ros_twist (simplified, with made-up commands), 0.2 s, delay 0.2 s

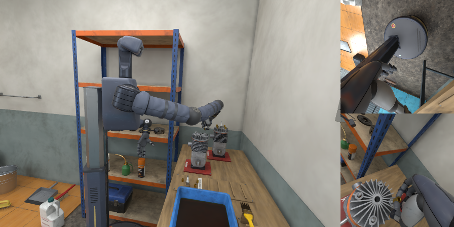R 601 110 282, -1 0 -100, -8 100 0, 3, tips 18 34 106, 18 57 108, 6 45 62, -10 43 56, -22 41 51. L 199 150 119, 26 -88 -40, 57 -20 80, 96, tips 15 12 123, 21 -106 124, 4 -106 125, -13 -107 122, -28 -104 102. Base. Camera 116 -969 602, 20 96 -18, 98 -19 5

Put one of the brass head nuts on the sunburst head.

right_twist: {linear: {x: 0.000, y: 0.000, z: 0.000}, angular: {x: 0.00, y: 0.00, z: 0.00}}
right_gripper: {position: 0.000}
right_thumb: {thumb_x: 0.000, thumb_y: 0.000, thumb_z: 0.000}
right_index: {index_x: 0.000, index_y: 0.000, index_z: 0.000}
right_middle: {middle_x: 0.000, middle_y: 0.000, middle_z: 0.000}
right_ring: {ring_x: 0.000, ring_y: 0.000, ring_z: 0.000}
right_little: {little_x: 0.000, little_y: 0.000, little_z: 0.000}
left_twist: {linear: {x: 0.000, y: 0.000, z: 0.000}, angular: {x: 0.00, y: 0.00, z: 0.00}}
left_gripper: {position: 0.096}
left_thumb: {thumb_x: 0.000, thumb_y: 0.000, thumb_z: 0.000}
left_index: {index_x: 0.000, index_y: 0.000, index_z: 0.000}
left_middle: {middle_x: 0.000, middle_y: 0.000, middle_z: 0.000}
left_ring: {ring_x: 0.000, ring_y: 0.000, ring_z: 0.000}
left_little: {little_x: 0.000, little_y: 0.000, little_z: 0.000}
cmd_vel: {linear: {x: 0.000, y: 0.000}, angular: {z: 0.00}}
